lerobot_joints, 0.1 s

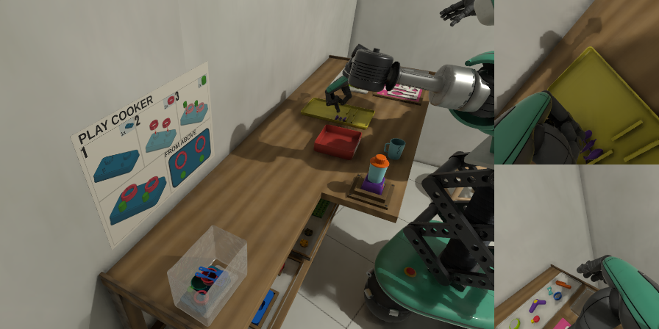R joints 7 59 54 143 67 -90 85, 430 -342 306, 60 48 -64, 69 -72 10, 96, tips 15 -12 123, 21 106 124, 4 106 125, -13 107 122, -28 104 102. L joints 115 43 -108 105 73 -83 82, 529 167 36, -30 5 -95, -89 -36 26, 0, tips 22 -44 81, 17 -47 124, 6 -43 74, -10 -40 66, -22 -39 60. Torso joints 168. Base. Camera -140 1201 650, 61 -52 -60, -65 -76 0
{"right_j1.pos": 7.2, "right_j2.pos": 58.6, "right_j3.pos": 54.0, "right_j4.pos": 142.8, "right_j5.pos": 67.0, "right_j6.pos": -89.6, "right_j7.pos": 85.3, "right_grip.pos": 100, "right_thumb_x.pos": 15.0, "right_thumb_y.pos": -12.0, "right_thumb_z.pos": 123.1, "right_index_x.pos": 21.1, "right_index_y.pos": 105.7, "right_index_z.pos": 124.2, "right_middle_x.pos": 4.0, "right_middle_y.pos": 106.3, "right_middle_z.pos": 125.3, "right_ring_x.pos": -12.5, "right_ring_y.pos": 106.7, "right_ring_z.pos": 121.6, "right_little_x.pos": -28.1, "right_little_y.pos": 104.4, "right_little_z.pos": 102.2, "left_j1.pos": 114.9, "left_j2.pos": 42.8, "left_j3.pos": -108.3, "left_j4.pos": 105.2, "left_j5.pos": 73.0, "left_j6.pos": -83.3, "left_j7.pos": 82.3, "left_grip.pos": 0, "left_thumb_x.pos": 21.6, "left_thumb_y.pos": -43.9, "left_thumb_z.pos": 80.5, "left_index_x.pos": 17.3, "left_index_y.pos": -46.9, "left_index_z.pos": 124.2, "left_middle_x.pos": 5.9, "left_middle_y.pos": -43.4, "left_middle_z.pos": 74.5, "left_ring_x.pos": -9.9, "left_ring_y.pos": -40.3, "left_ring_z.pos": 65.9, "left_little_x.pos": -21.9, "left_little_y.pos": -39.1, "left_little_z.pos": 59.9, "t1.pos": 167.5, "forward.pos": 0.0, "left.pos": 0.0, "turn_left.pos": 0.0}

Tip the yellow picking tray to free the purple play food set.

{"right_j1.pos": 7.2, "right_j2.pos": 58.6, "right_j3.pos": 54.0, "right_j4.pos": 142.8, "right_j5.pos": 67.0, "right_j6.pos": -89.6, "right_j7.pos": 85.3, "right_grip.pos": 100, "right_thumb_x.pos": 14.9, "right_thumb_y.pos": -12.0, "right_thumb_z.pos": 123.1, "right_index_x.pos": 21.1, "right_index_y.pos": 105.6, "right_index_z.pos": 124.2, "right_middle_x.pos": 3.9, "right_middle_y.pos": 106.3, "right_middle_z.pos": 125.3, "right_ring_x.pos": -12.6, "right_ring_y.pos": 106.7, "right_ring_z.pos": 121.6, "right_little_x.pos": -28.1, "right_little_y.pos": 104.3, "right_little_z.pos": 102.2, "left_j1.pos": 113.3, "left_j2.pos": 41.8, "left_j3.pos": -105.8, "left_j4.pos": 98.6, "left_j5.pos": 81.8, "left_j6.pos": -85.0, "left_j7.pos": 75.9, "left_grip.pos": 0, "left_thumb_x.pos": 22.0, "left_thumb_y.pos": -44.7, "left_thumb_z.pos": 81.0, "left_index_x.pos": 17.0, "left_index_y.pos": -47.8, "left_index_z.pos": 124.8, "left_middle_x.pos": 5.8, "left_middle_y.pos": -43.1, "left_middle_z.pos": 74.6, "left_ring_x.pos": -9.8, "left_ring_y.pos": -40.3, "left_ring_z.pos": 66.5, "left_little_x.pos": -21.8, "left_little_y.pos": -39.2, "left_little_z.pos": 59.9, "t1.pos": 167.5, "forward.pos": 0.0, "left.pos": 0.0, "turn_left.pos": 0.0}
